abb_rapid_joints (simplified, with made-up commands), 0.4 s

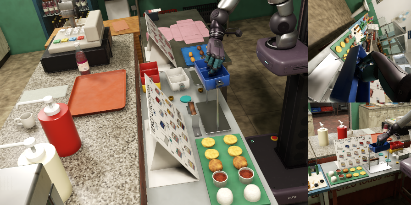R joints 21 14 34 124 66 32 -141, 438 180 252, 39 7 -92, 0 100 7, 0, tips 15 39 124, 26 49 125, 7 52 126, -10 43 56, -22 42 51. Torso joints 755. Base. Camera 688 1254 872, 1 -83 -56, -99 7 -13
MoveAbsJ [21.1,14.0,33.5,124.1,65.5,32.0,-141.3], v10, fine, tool0;
g_MoveTo 0.0;
Set_thumb [14.8,38.8,124.1];
Set_index [26.0,49.1,125.2];
Set_middle [6.6,51.6,125.6];
Set_ring [-10.3,43.0,56.1];
Set_little [-22.0,41.8,50.9];
Set_torso [754.7];
Set_base [0.0,0.0,0.0];

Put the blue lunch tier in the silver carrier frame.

MoveAbsJ [22.2,13.5,34.4,125.5,70.0,30.7,-144.8], v20, fine, tool0;
g_MoveTo 0.5;
Set_thumb [19.3,72.4,106.9];
Set_index [17.9,32.7,116.8];
Set_middle [4.4,34.4,114.6];
Set_ring [-10.7,42.5,55.8];
Set_little [-21.6,41.8,50.9];
Set_base [0.2,-0.2,0.0];
